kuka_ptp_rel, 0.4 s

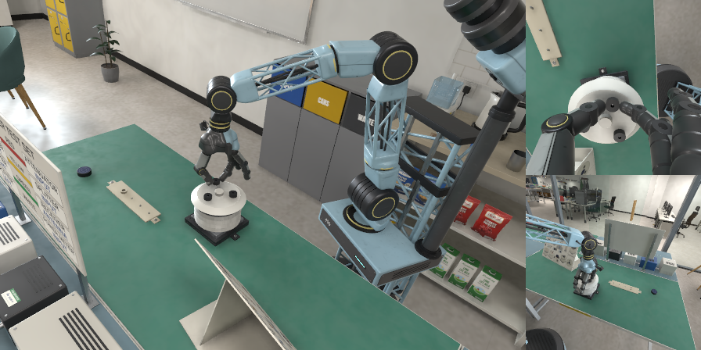R joints 3 8 -14 105 2 67 152, 594 -147 157, 0 0 -100, -98 -19 0, 22, tips 0 -25 175, 30 99 175, 0 20 178, -30 95 176. Torso joints 291. Base. Camera 904 725 826, -39 -72 -57, -91 40 12

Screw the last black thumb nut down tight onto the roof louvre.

PTP_REL {A1 -0.03, A2 -0.25, A3 -0.01, A4 -0.79, A5 -0.08, A6 1.05, A7 0.08}
GRIP(27.2)
SET_thumb({thumb_x 0.0, thumb_y -1.7, thumb_z 0.4})
SET_index({index_x 0.0, index_y 15.2, index_z -9.6})
SET_middle({middle_x 0.0, middle_y 4.1, middle_z 0.0})
SET_ring({ring_x 0.0, ring_y 15.3, ring_z -8.1})
